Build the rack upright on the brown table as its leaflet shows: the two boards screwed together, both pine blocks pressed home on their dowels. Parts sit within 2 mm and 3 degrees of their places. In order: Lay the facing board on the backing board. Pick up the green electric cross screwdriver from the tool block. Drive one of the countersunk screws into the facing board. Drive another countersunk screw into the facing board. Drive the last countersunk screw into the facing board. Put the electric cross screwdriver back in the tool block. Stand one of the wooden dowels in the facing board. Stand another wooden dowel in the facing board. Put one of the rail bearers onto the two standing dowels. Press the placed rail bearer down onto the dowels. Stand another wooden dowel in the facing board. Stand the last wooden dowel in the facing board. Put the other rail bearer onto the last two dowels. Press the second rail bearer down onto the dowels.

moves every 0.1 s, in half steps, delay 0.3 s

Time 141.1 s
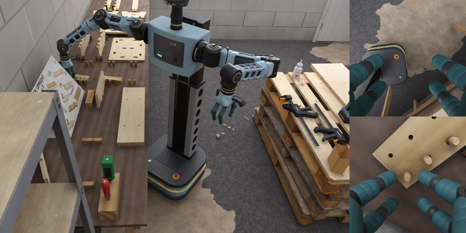C540 R333769661500600500564500424024t518480631i519520631m481520631r481480631e397676678 L561708500500600500432500427054t519535631i519465631m481465631r481535631e616671550

Rt500506500i500496500m500495500r500504500
Rt500506500i500496500m500495500r500504500
Rt500506500i500496500m500495500r500504500
Rt500501499i500501500m500495500r500504500
Rt500500499m500495500r500504500
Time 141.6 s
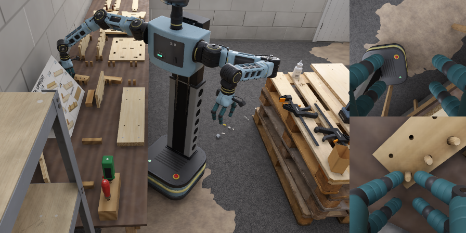C540 R333769661500600500564500424007t518490631i519514631m481512631r481486631e397676678 L561708500500600500432500427054t519535631i519465631m481465631r481535631e616671550

R503500501m500495500r500504500
Ri500499500m500497500r500504500
Rr500505500
Rt500501500i500498499m500498499r500502499
Rt500504498i500493497m500492496r500506497
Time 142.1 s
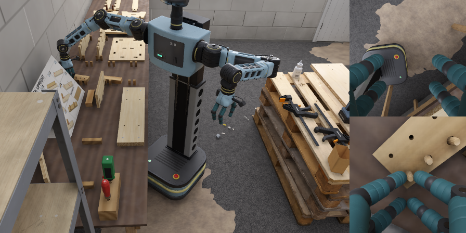C540 R333769661500600500564500424007t518491631i519514631m481506631r481491631e397676678 L561708500500600500432500427054t519535631i519465631m481465631r481535631e616671550

Rt500507497i500489496m500488494r500510495
R501498502t500507497m500488494r500511495
hold
hold
R503496501
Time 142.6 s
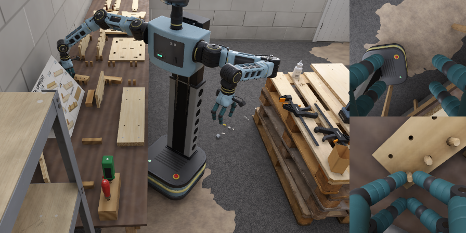C540 R333769661500600500564500424004t518492630i519512630m481504631r481493631e397676678 L561708500500600500432500427054t519535631i519465631m481465631r481535631e616671550

R503478501i500490496
R501458502
R501440502
R503430501
R502414499
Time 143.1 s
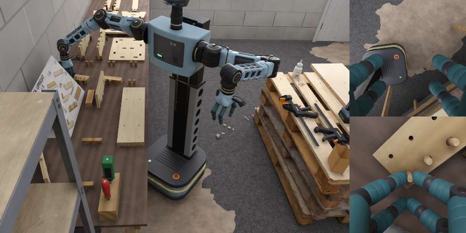C540 R333766661499600500564501424003t518493630i519512631m481504631r481493631e398675679 L561708500500600500432500427054t519535631i519465631m481465631r481535631e616671550

R503398498
R507382495
R515378487
R535390463499496498500
R556410440499492498500e525492526
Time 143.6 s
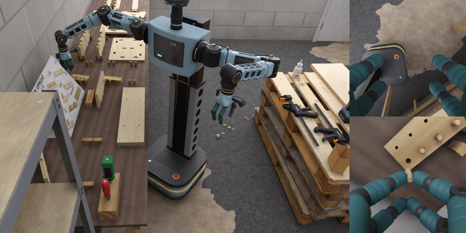C540 R333747661499600500564501424003t518493630i519512631m481504631r481493631e403670685 L561708500500600500432500427054t519535631i519465631m481465631r481535631e616671550

R574442417499488498500
R585468405501488497500
R591488399501488497500
R592496398501488497500
R594500396499488498500
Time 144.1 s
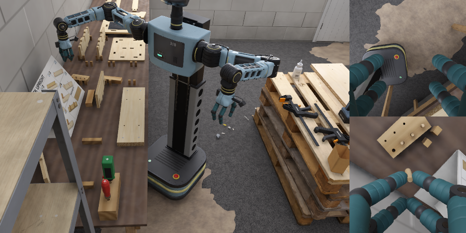C540 R343730650499600500568501427003t518493630i519512631m481504631r481493631e408668691 L561708500500600500432500427054t519535631i519465631m481465631r481535631e616671550

R594500396498488497500
R594500396498486497500
R592500398498486497500
R592502398499486498500
R594502396499488498500
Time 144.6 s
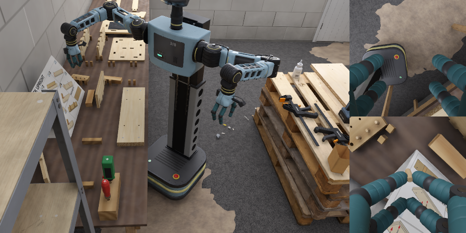C540 R362729628499600501574501433003t518493630i519512631m481504631r481493631e406667689 L561708500500600500432500427054t519535631i519465631m481465631r481535631e616671550

R594502396499488498500
R592500398499488498500
R592500398498488497500
R592500398499488498500
R591506399499488498500e457532399
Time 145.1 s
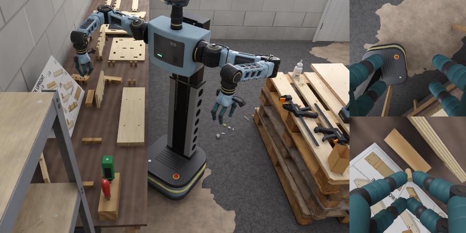C540 R381729605499600501580502440003t518493630i519512631m481504631r481493631e397671678 L561708500500600500432500427054t519535631i519465631m481465631r481535631e616671550

R592512400499486498500e464530388
R590520402499486498500e472528386
R589530404499488498500e482528382
R586542407497488499500e493534381
R583552409497488499500
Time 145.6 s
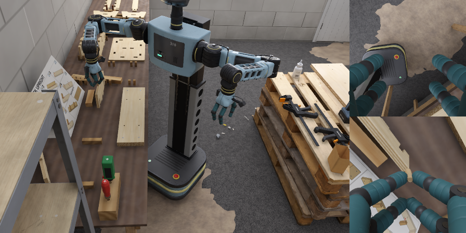C540 R401731583499600501585501448003t518493630i519512631m481504631r481493631e388679655 L561708500500600500432500427054t519535631i519465631m481465631r481535631e616671550

R580560411497488499500
R579568414497488499500
R577570415497488499500
R576572416497488499500
R572568421497488499500
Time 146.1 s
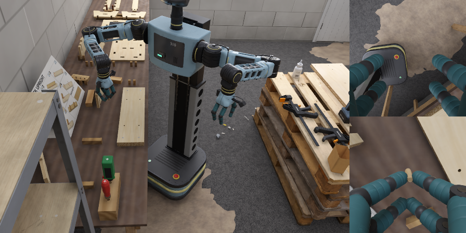C540 R419741562499600501590501456003t518493630i519512631m481504631r481493631e389687629 L561709500500600500432500427054t519535631i519465631m481465631r481535631e616671550

R567564427497488499500
R554552441497490499500
R539538458
R520522479497496499500
R507510493
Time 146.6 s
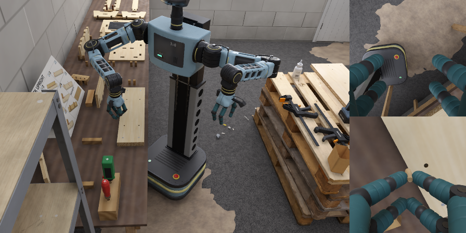C540 R434755544500600501593501464003t518493630i519512630m481504631r481493631e398695609 L561709500500600500432500427054t519535631i519465631m481465631r481535631e616671550

hold
hold
hold
hold
hold
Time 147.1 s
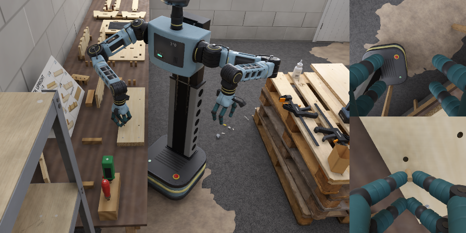C540 R438759540500600500594500466003t518493630i519512631m481504631r481493631e401697606 L561709500500600500432500427054t519535631i519465631m481465631r481535631e616671550

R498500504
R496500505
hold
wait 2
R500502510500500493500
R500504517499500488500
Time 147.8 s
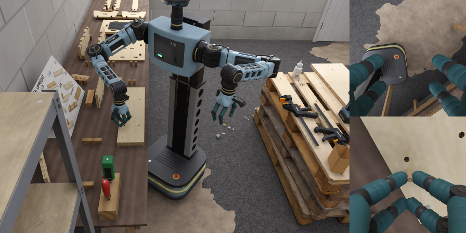C540 R438760540500600500594500466003t518493630i519512630m481504631r481493631e401697606 L561709500500600500432500427054t519535631i519465631m481465631r481535631e616671550

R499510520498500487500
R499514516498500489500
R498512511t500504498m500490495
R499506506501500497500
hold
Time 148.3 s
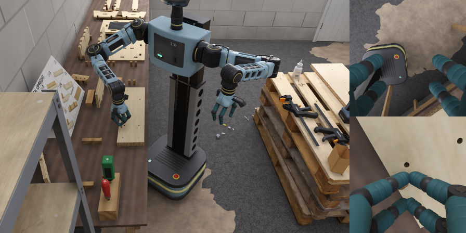C540 R438761542507600499594494466000t518495629i519508629m481503630r481494630e399698610 L561709500500600500432500427054t519535631i519465631m481465631r481535631e616671550

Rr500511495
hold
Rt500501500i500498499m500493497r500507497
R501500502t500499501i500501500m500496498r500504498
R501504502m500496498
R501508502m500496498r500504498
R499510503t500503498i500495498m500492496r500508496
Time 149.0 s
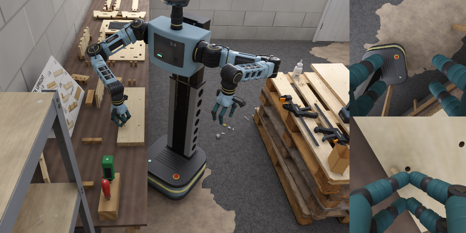C540 R438762543508600500594493466000t518495630i519509629m481504631r481492631e399698611 L561709500500600500432500427054t519535631i519465631m481465631r481535631e616671550

R499512503t500505498i500492497m500490495r500510495
R499512503
Rt500500501i500500501m500497498r500503498
Rt500499500i500501500
hold
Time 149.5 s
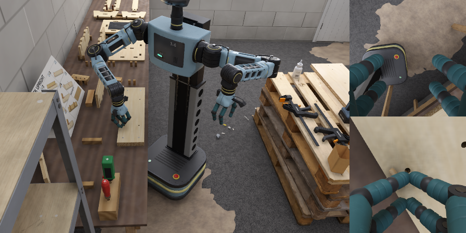C540 R438764543508600500594493466000t518496629i519508629m481504631r481492630e399699610 L561709500500600500432500427054t519535631i519465631m481465631r481535631e616671550

Rt500502499i500497499m500495498r500505498
Rt500505498i500492497m500491495r500510495
hold
R498498501498494501500t500499500i500498499m500498498r500503498
R499496498497486502500t500489501i500507501m500512500r500491500
R499494498493476505500t500483501i500514502m500520501r500484501
R501494497491470504500t500485501r500485502
R501494497491464504500r500490501
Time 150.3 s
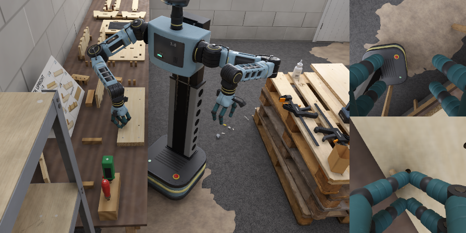C540 R438765542507600499595493471005t518490630i519511630m481509630r481489630e399699610 L561709500500600500432500427054t519535631i519465631m481465631r481535631e616671550

R499494496490462507500e495486496
R499492496490460507500m500501500r500499500
R499492496490460507500
R499492496492462506500r500501500
R498492497492466506500m500499500
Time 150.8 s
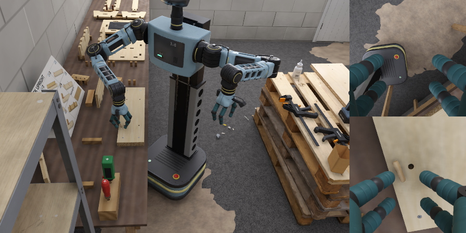C540 R438763541504600494600496495027t518478631i519521631m481524631r481476631e398697610 L561709500500600500432500427054t519535631i519465631m481465631r481535631e616672550

R498494497492472503500
R499496498494480502500m500499500r500501500
hold
R499498503498496501500
hold
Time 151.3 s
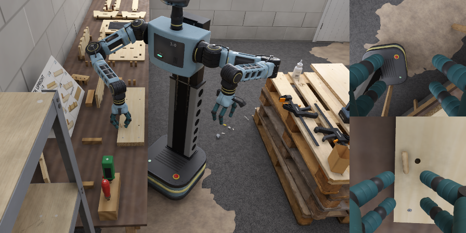C540 R438762539503599489598500519028t518478631i519522631m481523631r481477631e398696611 L561709500500600500432500427054t519535631i519465631m481465631r481535631e616672550

hold
R498510508500498500500
R496520512500496500500
R496528512
R498526508
hold
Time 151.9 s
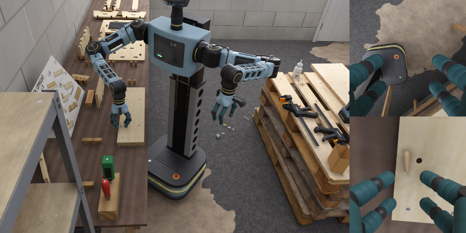C540 R438763540502599488598500522028t518478631i519522631m481523631r481478631e397696611 L561709500500600500432500427054t519535631i519465631m481465631r481535631e616672550

R499508503
hold
hold
Rt500505500i500496500m500496500r500505500
hold
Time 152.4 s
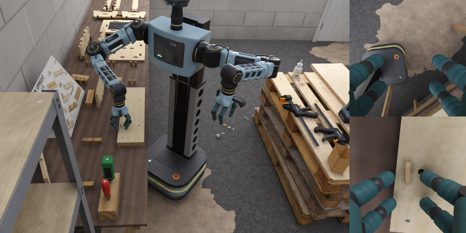C540 R437767541503599489597500523028t518478631i519521631m481523631r481478631e398697612 L561709500500600500432500427054t519535631i519465631m481465631r481535631e616672550

Rt500505500i500496500m500496500r500505500
Rt500505500i500495500m500496500r500505500
Rt500505500m500496500r500505500
Rt500505500i500495500m500496500r500505500
Rt500505500i500495500m500496500r500505500
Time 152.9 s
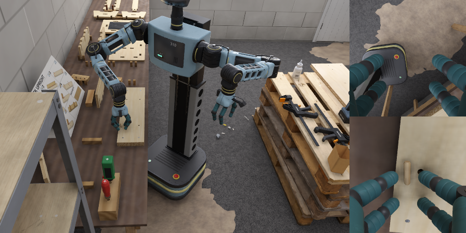C540 R437767541503599489597500523020t518483631i519519631m481519631r481483631e398697612 L561709500500600500432500427054t519535631i519465631m481465631r481535631e616672550

Rt501500500m500496500r500505500
R501500502t500499500i500495500m500496500r500505500
Ri500495500m500496500r500505500
Rm500496500r500505500
Ri500501500m500496500r500504500
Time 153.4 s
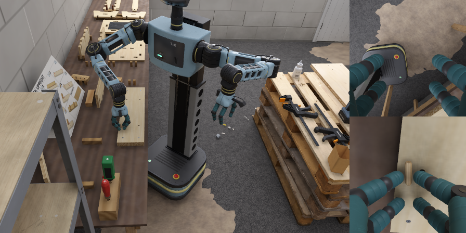C540 R437767541502599489597500523009t519488631i519513631m481513631r481490631e398697612 L561709500500600500432500427054t519535631i519465631m481465631r481535631e616672550

Ri500501500m500496500
Rm500496500
Rm500495500
Rt500504499i500495498m500496498r500506497
Ri500494498m500496497
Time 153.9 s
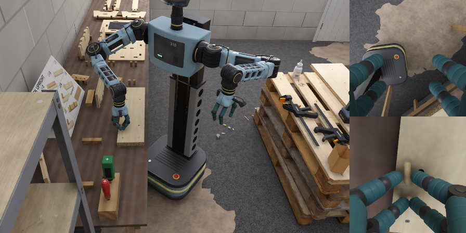C540 R437767541503599489597500523009t518486631i519511631m481509631r481494631e398697612 L561709500500600500432500427054t519535631i519465631m481465631r481535631e616672550

hold
Rm500496498
R501500504500496500500
R502500506500490500500
R503500508500480500500
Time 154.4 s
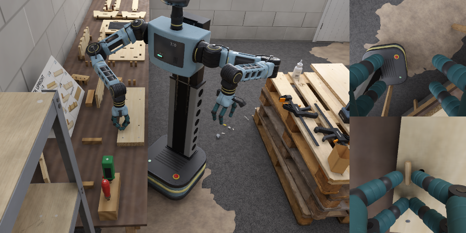C540 R437767541502599489597500523008t518487631i519512631m481508631r481495631e398697612 L561709500500600500432500427054t519535631i519465631m481465631r481535631e616672550

R504500512499472498500
R503500515499468498500
R504500517500464500500
R504502517500464500500
R503500515500462500500
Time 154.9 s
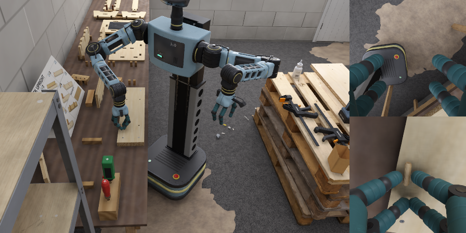C540 R438767542504599489593500537005t518488631i519509630m481508631r481495631e397697613 L561709500500600500432500427054t519535631i519465631m481465631r481535631e616672550

R503500515500464500500r500506498
R503500515500462500500
R504500517500464500500
R502500518500464500500m500495498
R502500518500464500500
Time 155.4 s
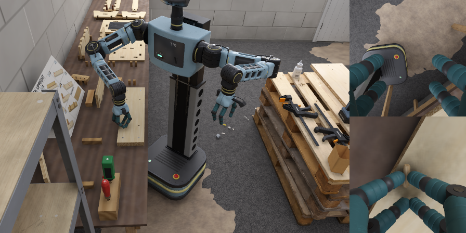C540 R439767545507599491579500561002t518489630i519507630m481508631r481496631e396696614 L561709500500600500432500427054t519535631i519465631m481465631r481535631e616672550

R502500518500462500500
R502500518500462500500
R502500518500462500500
R502500518502464499500
R502500518502464499500e497490499
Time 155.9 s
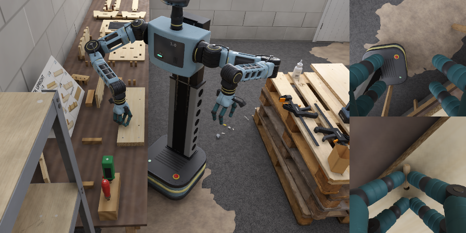C540 R440767548509599493559500581001t518489630i519507630m481508631r481496631e395695616 L561709500500600500432500427054t519535631i519465631m481465631r481535631e616672550

R500500517500464500500
R500500517500462500500
R500500517500462500500
R500500517500462500500
R498500521500464500500
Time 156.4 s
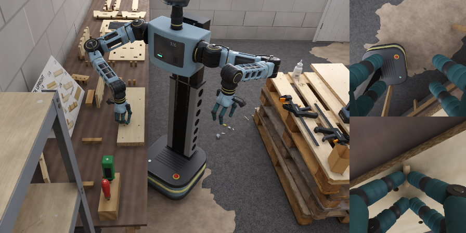C540 R440767552511599496532500595001t518489630i519507630m481508631r481496631e394693616 L561709500500600500432500427054t519535631i519465631m481465631r481535631e616671550

R497500524500464500500
R495500528500466500500
R494500526500468500500
R495500521500474500500
R495500513500480500500
